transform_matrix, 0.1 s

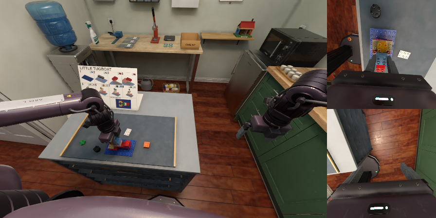R 438 -335 206, 0 0 -100, 0 -100 0, 110. L 381 306 97, 0 0 -100, 100 6 0, 30. Base. Camera 133 12 670, 66 10 -75, 16 -99 0
right matrix: 1.000 0.000 -0.002 0.438 0.000 -1.000 0.000 -0.335 -0.002 0.000 -1.000 0.206; gripper: 0.110
left matrix: -0.059 0.998 -0.003 0.381 0.998 0.059 -0.003 0.306 -0.003 -0.003 -1.000 0.097; gripper: 0.030
base: 0.000 0.000 0.000

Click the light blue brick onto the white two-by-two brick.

right matrix: 1.000 0.000 -0.002 0.439 0.000 -1.000 0.001 -0.334 -0.002 -0.001 -1.000 0.206
left matrix: -0.059 0.998 -0.002 0.380 0.998 0.059 -0.003 0.307 -0.003 -0.003 -1.000 0.096; gripper: 0.000
